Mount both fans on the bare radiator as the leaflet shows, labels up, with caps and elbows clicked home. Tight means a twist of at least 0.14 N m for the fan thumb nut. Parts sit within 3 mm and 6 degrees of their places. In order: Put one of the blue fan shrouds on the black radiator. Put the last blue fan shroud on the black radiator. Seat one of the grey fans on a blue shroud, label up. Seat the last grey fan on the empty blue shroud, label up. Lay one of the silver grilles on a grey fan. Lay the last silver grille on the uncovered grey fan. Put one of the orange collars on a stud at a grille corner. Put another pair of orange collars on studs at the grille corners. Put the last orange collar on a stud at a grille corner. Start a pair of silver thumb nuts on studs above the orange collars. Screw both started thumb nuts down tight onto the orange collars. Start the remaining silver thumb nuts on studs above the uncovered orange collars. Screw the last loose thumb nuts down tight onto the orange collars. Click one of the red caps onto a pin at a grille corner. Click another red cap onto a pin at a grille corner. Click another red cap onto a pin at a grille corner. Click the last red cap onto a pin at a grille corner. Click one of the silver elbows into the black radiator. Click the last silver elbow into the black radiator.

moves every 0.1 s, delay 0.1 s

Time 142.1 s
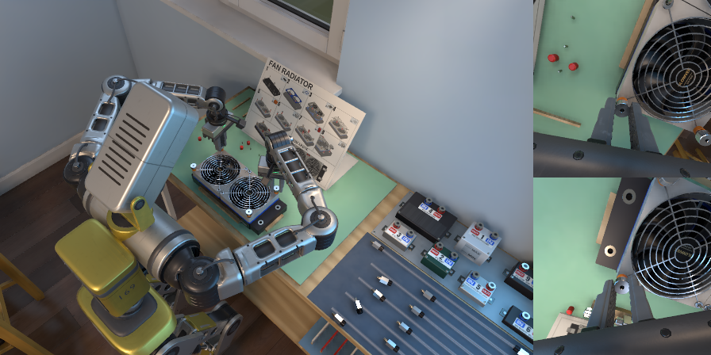C552 R510767447500600500402500518018e533713379 L463767493500600500443500418019e391704492

R500500500500561500500 L500500500500561500500
R500501500500562500500 L500500500500561500500
R500501500500562500500e500499501 L500500500500561500500
R500500500500561500500 L500500500500561500500
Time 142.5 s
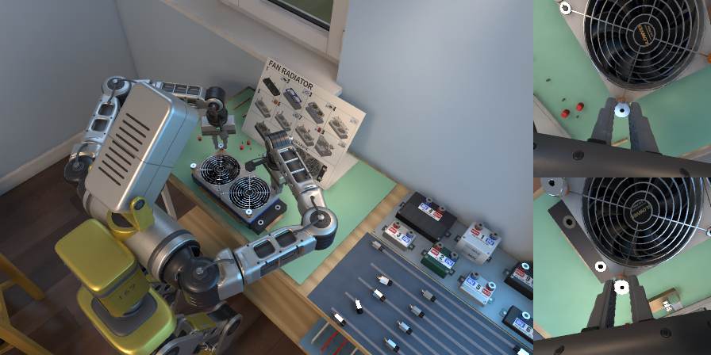C552 R510767447500600500463500593018e533713379 L463767493500600500400500503019e391705492

R500501500500561500500 L500500500500561500500
R500501500500561500500 L500500500500561500500
R500501500500561500500e500499499 L500500500500561500500e499500500
R500500500500553500510 L500500500500553500510
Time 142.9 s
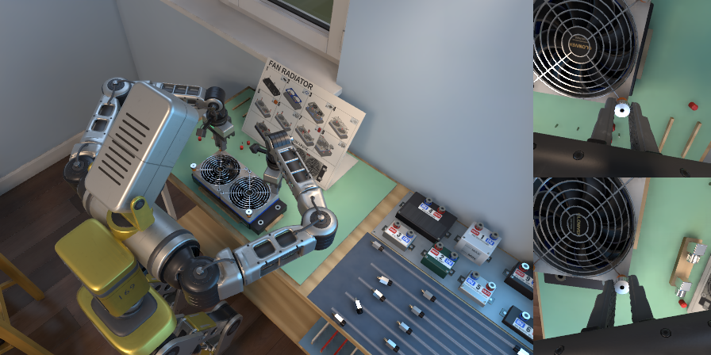C552 R510767447500600500548500588018e533713379 L463767493500600500439500579019e391706492

R500500500500512500509 L500500500500512500508
R500500500500467500500 L500500500500467500500
R500500500501443500500e501498499 L500500500500444500500
R500500500501439500500 L500500500500440500500
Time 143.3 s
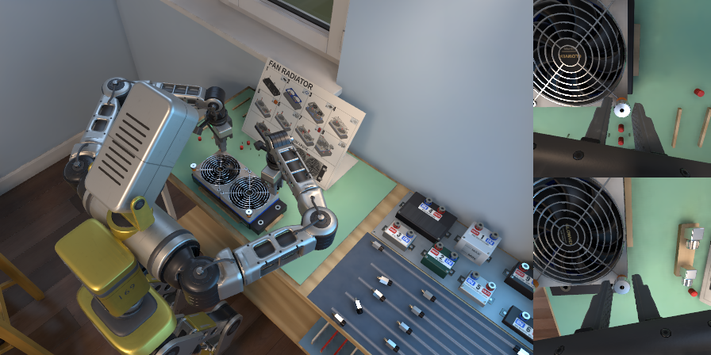C552 R510767447500600500547500588027e533713379 L463767493500600500438500578027e391706492

R500500500500439500500 L500500500500439500500e501494499
R500500500500439500500 L500500500500439500500
R500500500500439500500e500498501 L500500500500439500500
R500500500500439500500 L500500500500439500500
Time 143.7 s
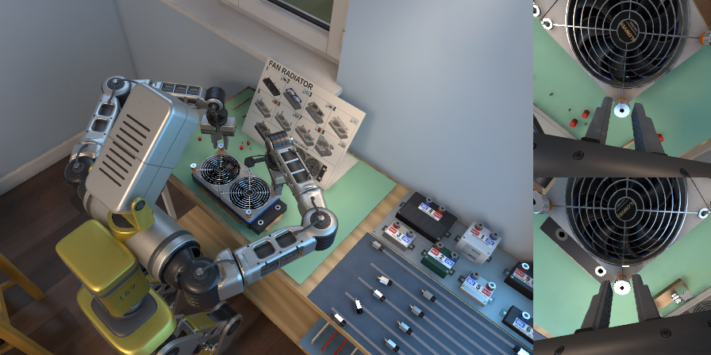C552 R510767447500600500471500596027e533713379 L463767493500600500401500513027e391705492

R500500500500439500500 L500500500500439500500
R500501500500439500500 L500501500500439500500
R500500500500439500500e500498501 L500500500500439499500
R500500500500439500500 L500500500500439499500
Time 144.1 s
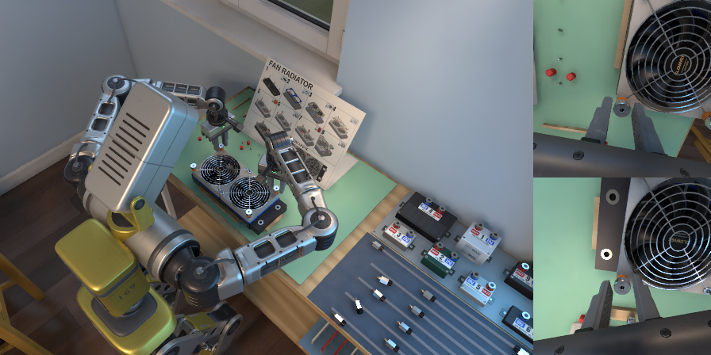C552 R510767447500600500407500538027e533713379 L463767493499600500428500431027e391704492

R500499500500439500500 L500500500500439500500
R500500500500439500500 L500500500500439500500
R500500500500439500500e500498500 L500500500500439500500e501494499
R500500500500439500500 L499500500500439500500
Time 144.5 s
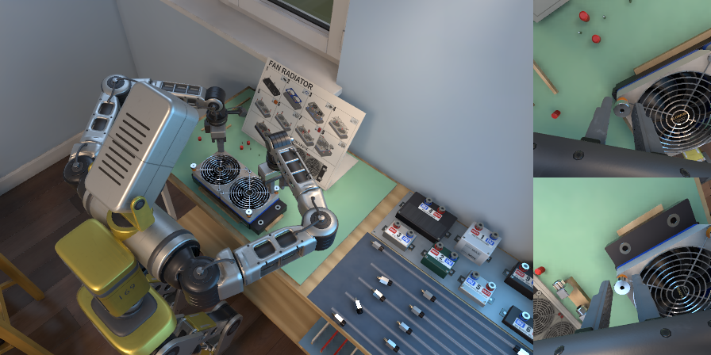C552 R510767447500600500412500452027e533713379 L463767493500600500508500400027e391704492

R500500500500439500500 L500500500500439500500
R500500500500439500500e500499500 L500500500500439500500
R500500500500439500500 L500500500500439500500
R500500500501439500500 L500500500500439500500
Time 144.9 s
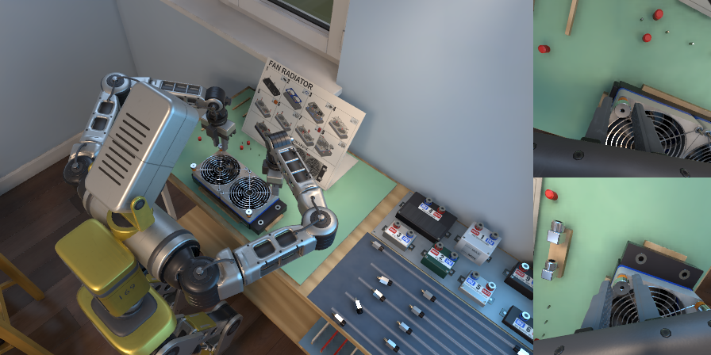C552 R510767447500600500493500400027e533713379 L463767493500600500588500453027e391702491

R500501500501439500500 L500500500500439500500
R500500500500439500500e500498500 L500500500500439500500e501495499
R500500500500439500500 L500500500500439500500
R500499500500439500500 L500500500500439500500
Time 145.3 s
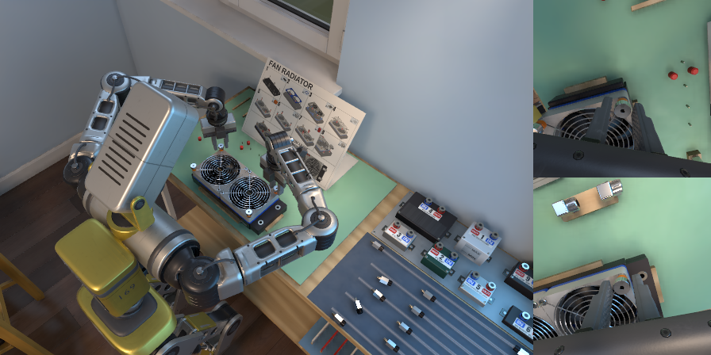C552 R510767447500600500573500432027e533713379 L462767493500600500592500539027e391700491

R500500500500439500500e500499500 L500500500500439500500
R500500500500443500500 L500499500500443500500
R500500500500464500500 L500500500500464500500
R500500500500486500500 L500500500500486500500
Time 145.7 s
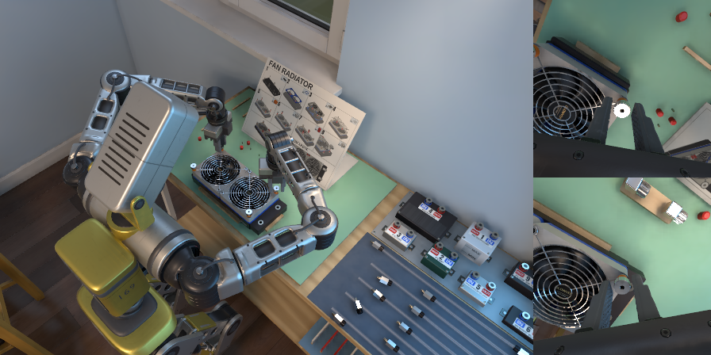C552 R510767447500600500600500508027e533713379 L462767493500600500534500594027e392699491

hold
L500500500
R500500500500505500486 L500500500500504500486
R500500500500525500500 L500500500500525500500
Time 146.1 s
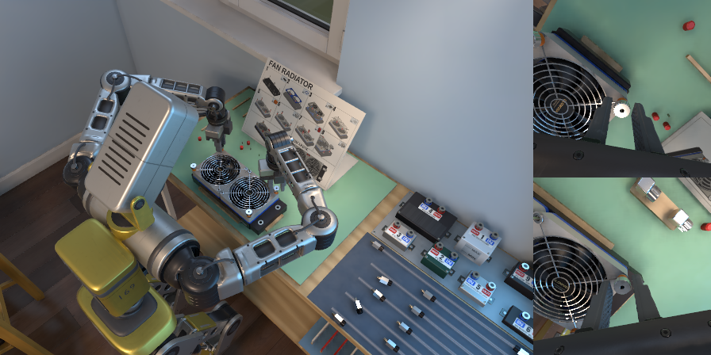C552 R510767447500600500599500513027e533713379 L462767493500600500529500596027e392699491

R500500500500547500500e500499500 L500500500500547500500e500501500
R500500500500558500500 L500500500500559500500
R500500500500561500500 L500500500500561500500
R500500500500561500500e500499501 L500500500500561500500
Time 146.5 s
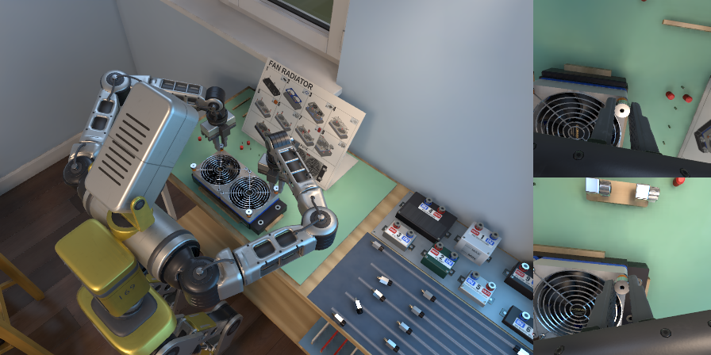C552 R510767447500600500586500448018e533713379 L463767493500600500582500557019e391699491

R500500500500561500500 L500500500500561500500
R500500500500561500500 L500500500500561500500
R500500500500561500500e500500501 L500500500500561500500
R500500500500561500500 L500500500500561500500
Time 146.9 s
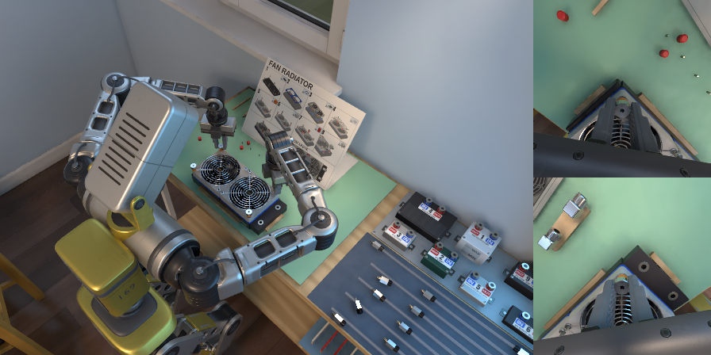C552 R510767447500600500514500401018e533713379 L463767493500600500596500472019e391701491

R500500500500561500500 L500500500500561500500e500501500
R500500500500561500500 L499500500500561500500
R500500500500561500500e500498501 L499500500500561500500
R500500500500561500500 L499500500500561500500
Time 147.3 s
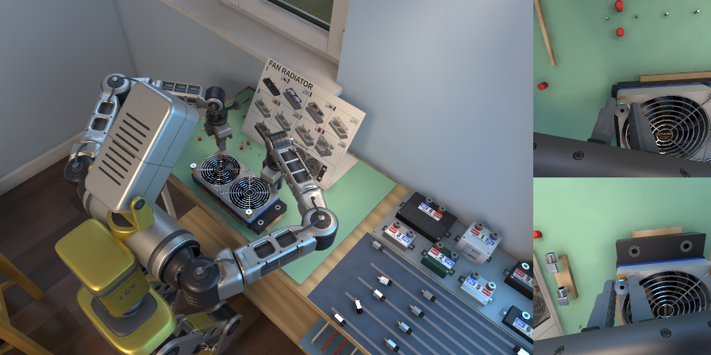C552 R510767447500600500432500427018e533713379 L463767493500600500539500408019e391702491

R500500500500562500500 L499500500500561500500
R500500500499562500500e500499501 L499500500500561500500
R500500500499561500500 L499500500500561500500
R500500500500561500500 L499500500500561500500e500500500
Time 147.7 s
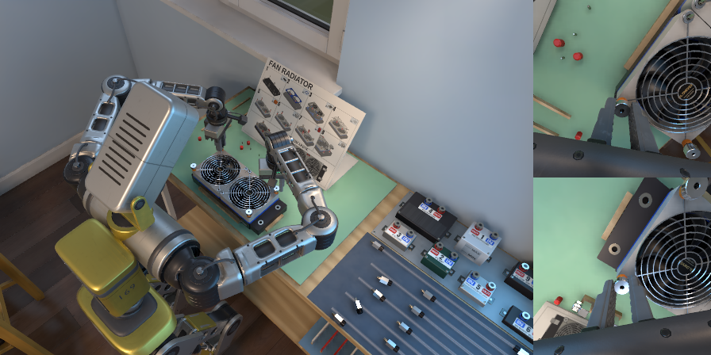C552 R510767447500600500400500497018e533713379 L463767493500600500463500407019e391704492

R500500500500561500500 L499500500500561500500
R500500500500561500500 L499500500500561500500
R500500500500561500500e501498499 L500500500500561500500
R500500500500561500500 L500500500500561500500
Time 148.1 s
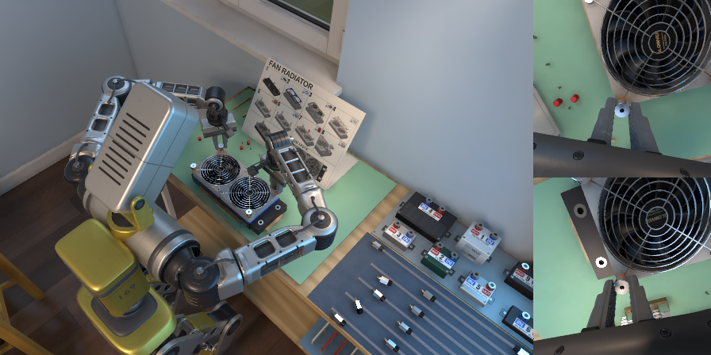C552 R510767447500600500443500582018e533713379 L463767493500600500402500481019e391705492

R500500500500561500500 L500500500500561500500
R500500500500561500500 L500500500500561500500e499500500
R500500500500561500500 L500500500500561500500
R500500500500561500500e500498501 L500500500500561500500
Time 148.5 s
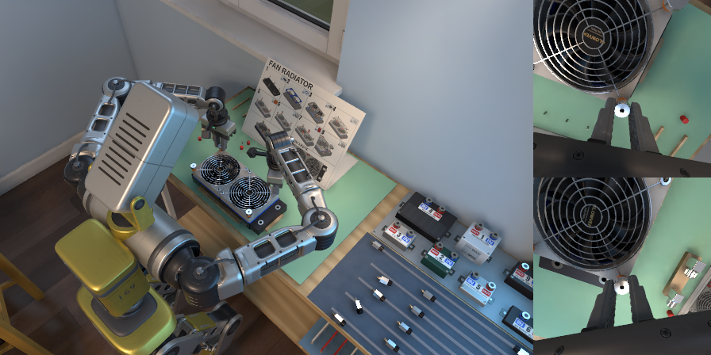C552 R510767447500600500517500599018e533713379 L463767493500600500417500555019e391706492

R500500500500553500510 L500500500500553500510
R500500500500512500509 L500500500500512500508
R500500500500467500500 L500500500500467500500
R500500500500444500500 L500500500500444500500e498497500
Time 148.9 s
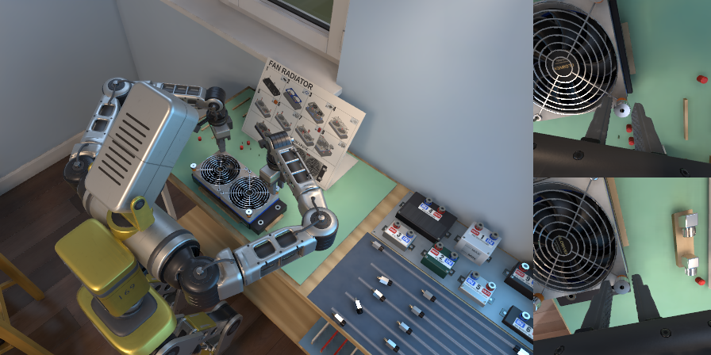C552 R511767447500600500564500577027e534713379 L463767493500600500456500590027e391707492

R500500500500439500500 L500500500500439500500
R500500500500439500500 L500500500500439500500
R500501500500439500500e501497501 L500501500500439500500e500496499
R500500500500439500500 L500500500500439500500
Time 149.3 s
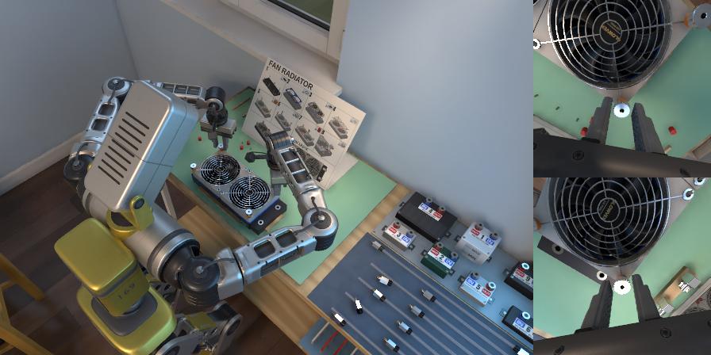C552 R510767447499600500482500598027e533713379 L463767493500600500403500523027e391706492

R500499500500439500500 L500499500500439500500
R499499500500439500500 L500499500500439500500
R500501500500439500500e500499500 L500500500500439500500
R500501500500439500500 L500500500500439500500
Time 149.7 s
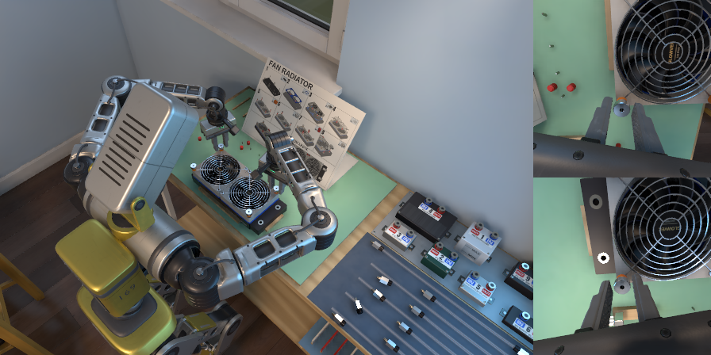C552 R510767447500600500412500548027e533713379 L462767493500600500421500439027e391705492

R500500500500439500500 L500500500501439500500
R500500500500439500500 L500501500500439500500
R500500500500439500500e501498499 L500500500500439500500e500495499
R500500500500439500500 L500500500500439500500
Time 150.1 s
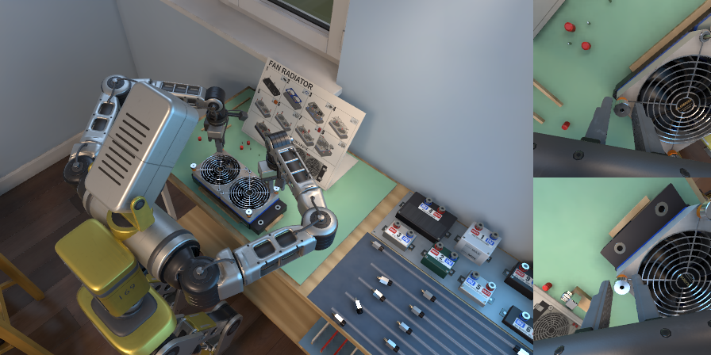C552 R510767447500600500404500473027e533713379 L463767493500600500486500401027e391704492

R500499500500439500500 L500500500500439500500
R500500500500439500500e501499499 L500500500500439500500
R500501500500439500500 L500500500500439500500
R500500500500439500500 L501500500500439500500
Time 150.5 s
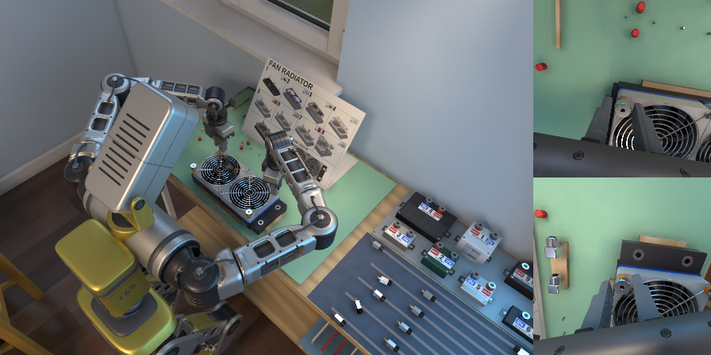C552 R510767447500600500471500404027e533713379 L462767493500600500576500435027e391702491

R500500500500439500500 L500501500500439500500
R500500500500439500500e501498499 L500500500500439500500
R500500500500439500500 L499500500500439500500
R500499500500439500500 L500499500500439500500e502494499
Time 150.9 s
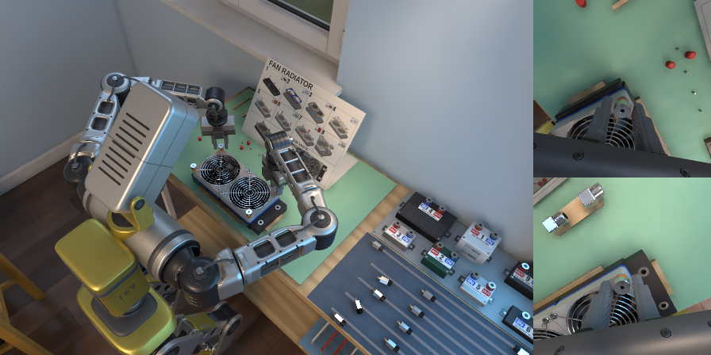C552 R510767447500600500556500417027e533713379 L463767493500600500598500518027e391701491

R500500500500439501500 L500500500500439500500
R500500500500439501500 L500500500500439500500
R500500500500443500500e500500500 L500500500500443500500
R500500500500463500500 L500499500500464500500
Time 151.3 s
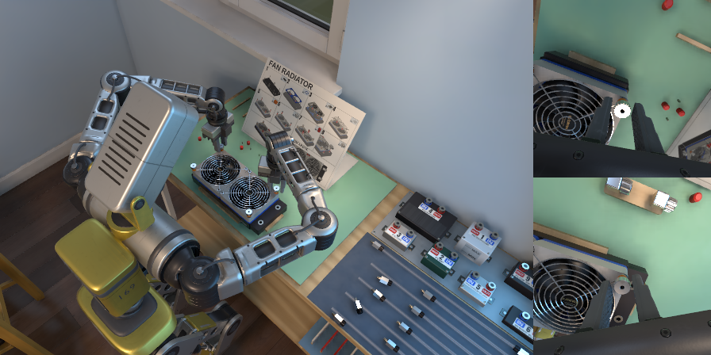C552 R510767447500600500598500480027e533713379 L462767493500600500557500582027e391699491

L500500500
R500500500500498500500 L500501500499498500500
R500500500
L500500500500500500500
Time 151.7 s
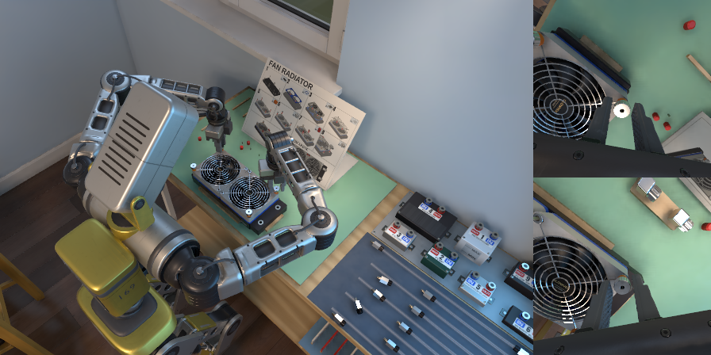C552 R510767447500600500599500513027e533713379 L463767493500600500529500596027e392699491

hold
R500500500500504500486 L500500500500504500486
R500500500500525500500 L500500500500525500500
R500500500500547500500e500498499 L500500500500547500500e500500500
R500500500500558500500 L500500500500558500500
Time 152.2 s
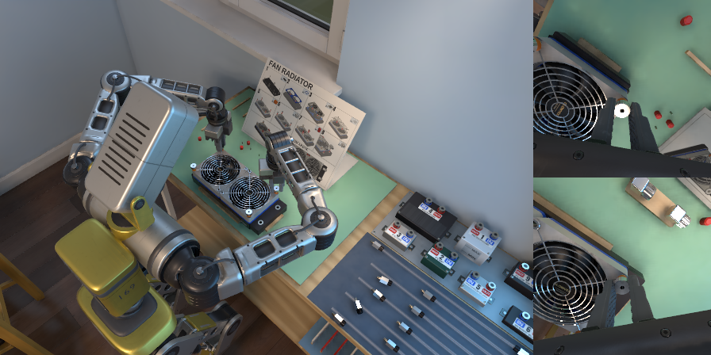C552 R510767447500600500600500499018e533713379 L463767493500600500542500591019e392699491

R500500500500561500500 L500500500500561500500
R500500500500562500500 L500500500500561500500
R500500500500561500500e501498500 L500500500500561500500
R500500500500561500500 L500500500500561500500
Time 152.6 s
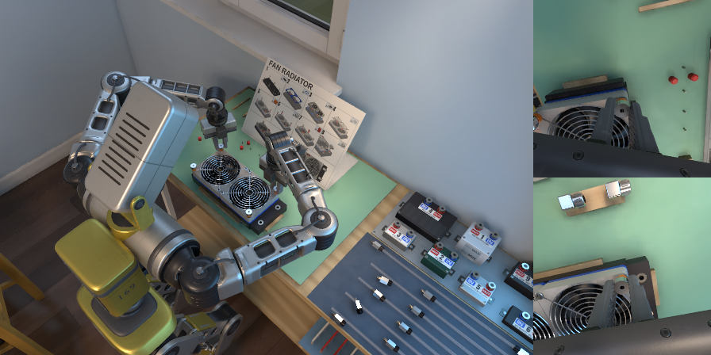C552 R510767447500600500564500423018e533713379 L463767493500600500596500527019e391701491

R500500500500561500500 L500500500500561500500e499500500
R500500500500561500500 L500500500500561500500
R500500500500561500500 L500500500500561500500
R500500500500561500500e500498501 L500500500500561500500
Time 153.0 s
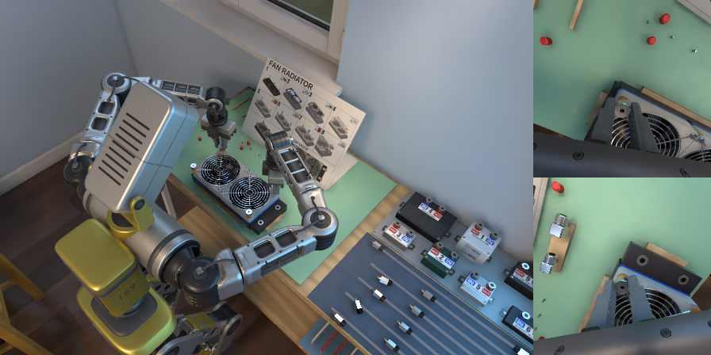C552 R510767447500600500491500400018e533713379 L463767493500600500588500452019e391702491

R500500500499561500500 L500500500500561500500
R500500500499561500500 L500500500500561500500
R500500500500561500500 L500500500500561500500
R500500500500561500500e501498499 L500500500500561500500
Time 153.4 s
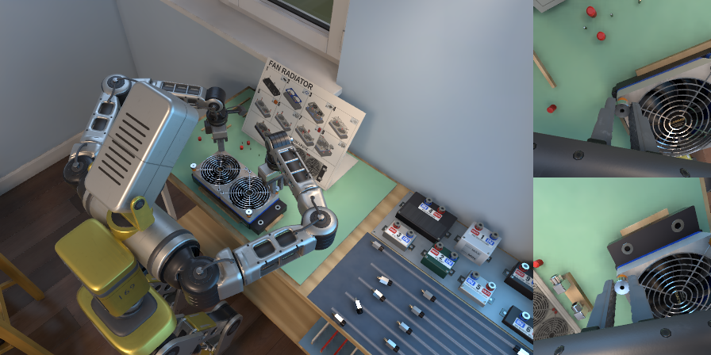C552 R510767447500600500411500453018e533713379 L463767493500600500507500400019e391703491

R500500500500561500500 L500500500500561500500
R500500500500561500500 L500500500500562500500e499499500
R500500500500561500500 L500500500500562500500
R500500500500561500500 L500500500500561500500
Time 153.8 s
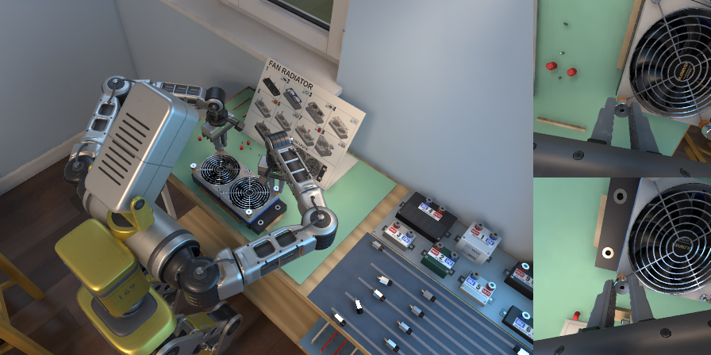C552 R510767447500600500408500539018e533713379 L463767493500600500427500432019e391705492

R500500500500561500500e500499501 L500500500500561500500
R500500500500561500500 L500500500500561500500
R500500500500561500500 L500500500500561500500
R500500500500561500500 L500500500500561500500e500500500
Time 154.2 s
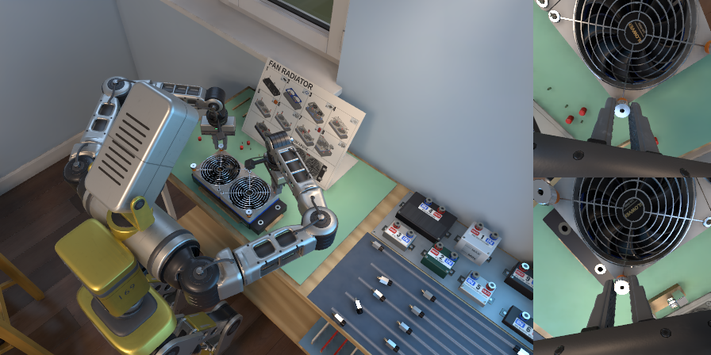C552 R510767447500600500472500596018e533713379 L463767493500600500401500514019e391706492

R500500500500561500500 L500500500500561500500
R500500500500561500500e500497501 L500500500500561500500
R500500500500553500510 L500500500500553500510
R500500500500512500509 L500500500500512500508
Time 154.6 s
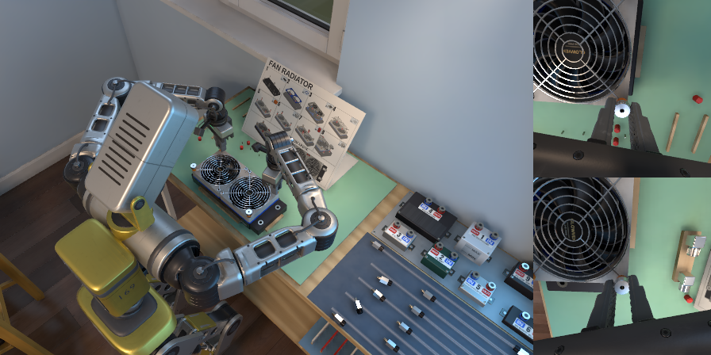C552 R510767447500600500557500582018e533713379 L463767493500600500449500586019e391706492

R500500500500467500500 L500500500500467500500
R500500500500444500500 L500500500500444500500
R500500500500440500500e501499501 L500500500500439500500e500496500
R500500500500439500500 L500500500500439500500
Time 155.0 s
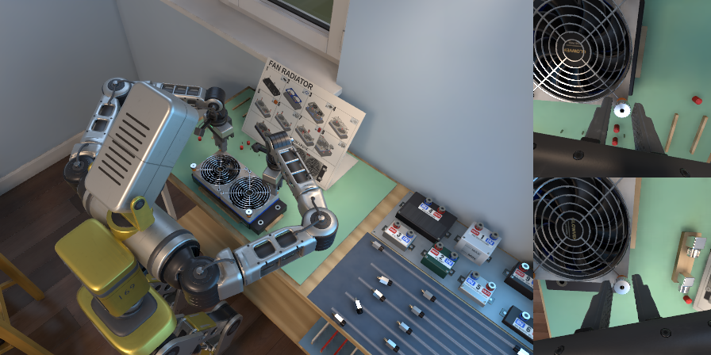C552 R510767447500600500536500593027e533713379 L463767493500600500430500571027e391707492

R500500500500439500500 L500500500500439500500
R500501500500439500500e500498501 L500500500500439500500
R500500500500439500500 L500500500500439500500e500495499
R500499500500439500500 L500499500500439500500
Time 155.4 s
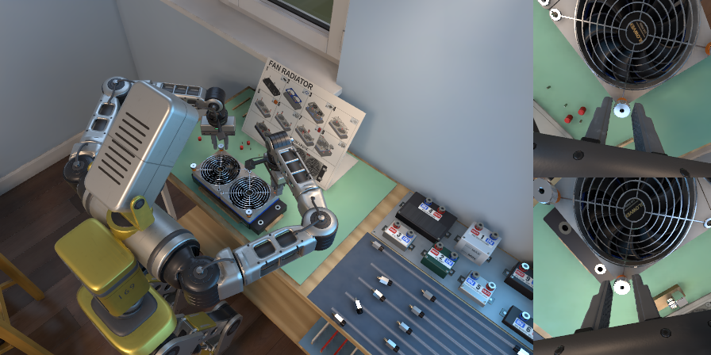C552 R510767447500600500451500587027e533713379 L463767493500600500400500491027e391706492

R500499500500439500500 L500499500500439500500
R500500500500439500500e500498500 L500500500500439500500
R500501500500439500500 L500501500500439500500
R500500500500439500500 L500500500500439500500
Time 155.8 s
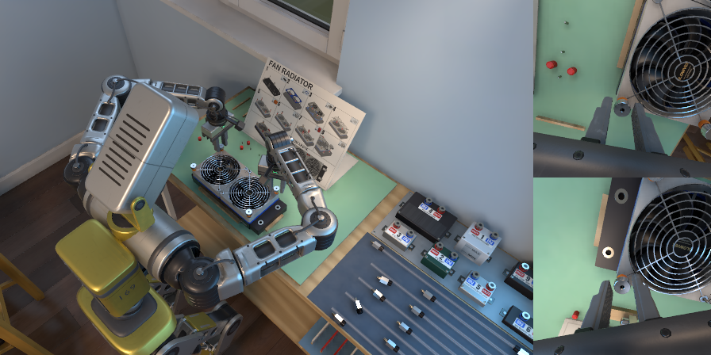C552 R510767447500600500401500517027e533713379 L463767493500600500445500417027e391704491

R500501500500439500500 L500501500500439500500
R500500500500439500500e500498501 L500500500500439500500
R500500500500439500500 L500500500500439500500
R500499500500439500500 L500499500500439500500e500493499
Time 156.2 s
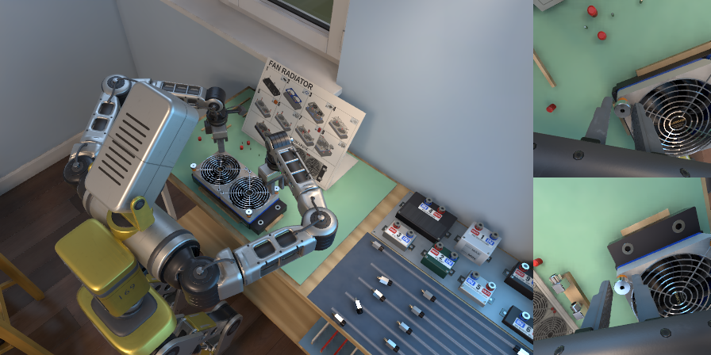C552 R510767447500600500425500434027e533713379 L463767493500600500530500405027e391703491

R500500500500439500500 L500500500500439500500
R500500500500439500500 L500500500501439500500
R500500500500439500500e501498499 L499500500500439500500
R500500500500439500500 L500500500500439500500
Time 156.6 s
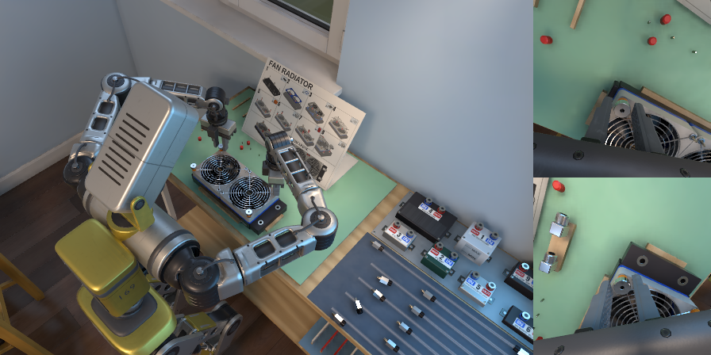C552 R510767447500600500493500400027e533713379 L463767493500600500588500453027e391701491

R500500500500439500500 L500500500500439500500
R500500500500439501500 L501500500500439500500
R500500500500439501500e500498499 L500500500500439500500e501494499
R500500500500439500500 L500500500500439500500
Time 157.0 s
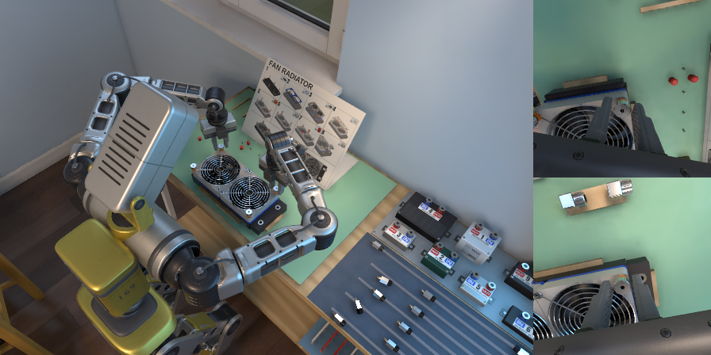C552 R510767447500600500580500440027e533713379 L463767493500600500587500549027e391701491

R500500500501443500500 L500500500500443500500
R500500500501464500500 L500500500500464500500
R500500500500486500500 L500500500500486500500
R500500500
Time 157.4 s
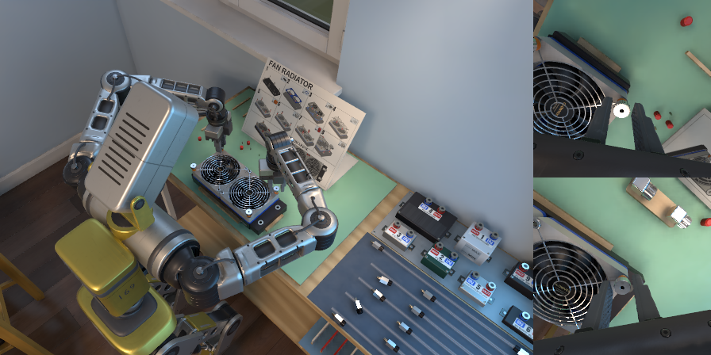C552 R510767447500600500600500508027e533713379 L463767493500600500534500594027e392699491

hold
R500500500500504500486 L500500500500504500486
R500500500500524500500 L500500500500524500500
R500500500500546500500e501497500 L500500500500546500500
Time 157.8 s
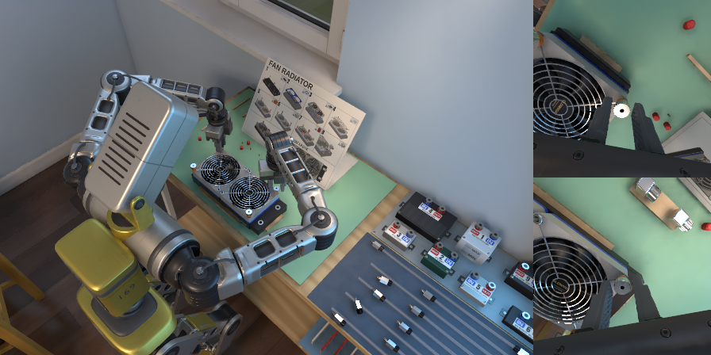C552 R510767447500600500599500511019e533713379 L463767493500600500530500595019e392699491

R500500500500557500500 L500500500500557500500
R500500500500560500500 L500500500500559500500
R500500500500560500500 L500500500500560500500e500500500
R500500500500559500500 L500500500500560500500
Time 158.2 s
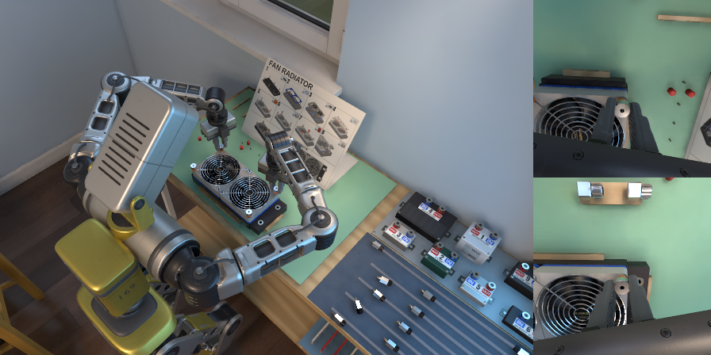C552 R510767447500600500580500440018e533713379 L463767493500600500587500549018e391701491

R500500500500559500500e500498501 L500500500500560500500
R500500500500560500500 L500500500500559500500
R500500500500560500500 L500500500500559500500
R500500500500559500500e500499501 L500500500500559500500
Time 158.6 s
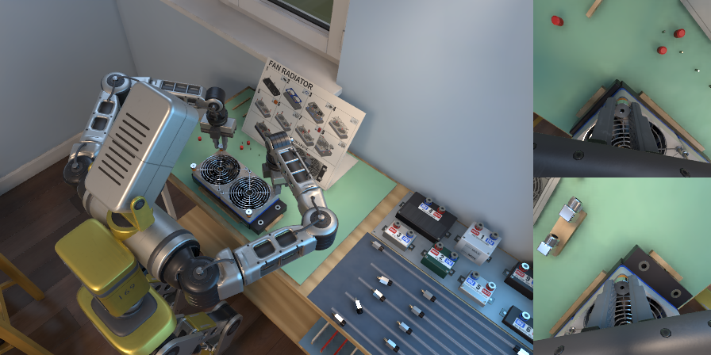C552 R510767447500600500507500400018e533713379 L463767493500600500594500465018e391701491

R500500500500559500500 L500500500500560500500
R500500500500560500500 L500500500500560500500
R500500500500560500500 L500500500500560500500
R500500500500560500500e500498501 L500500500500559500500e499500500
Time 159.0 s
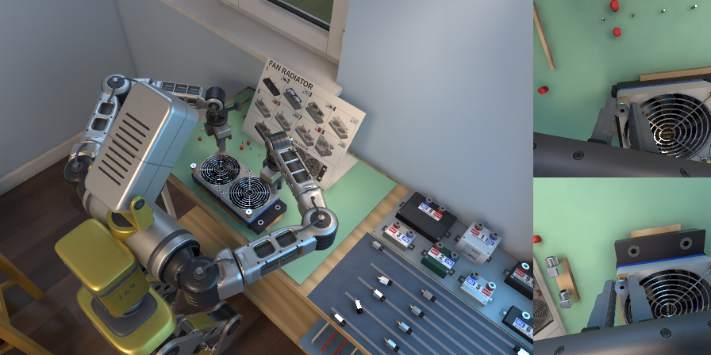C552 R510767447500600500428500430018e533713379 L463767493500600500534500406018e391703491

R500500500500560500500 L499500500500559500500
R500500500500560500500 L500500500500560500500
R500500500500559500500 L500500500500560500500
R500500500500560500500e500498501 L500500500500560500500
